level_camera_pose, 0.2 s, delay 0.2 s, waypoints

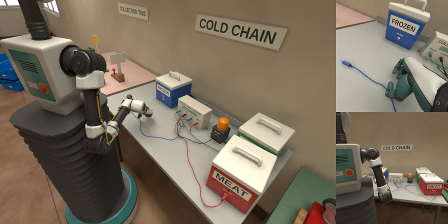R -148 730 930, -29 92 25, 64 0 77, 15, tips 17 26 107, 17 68 108, 6 43 74, -10 40 66, -21 39 59. Base. Camera 771, 2 60 80, 100 -4 0
R463683483471592525564500577015t500500500i500500500m500500500r500500500l500500500 B500500500

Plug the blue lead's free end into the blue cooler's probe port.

R461682484471592525564499577016r500500499 B528591500
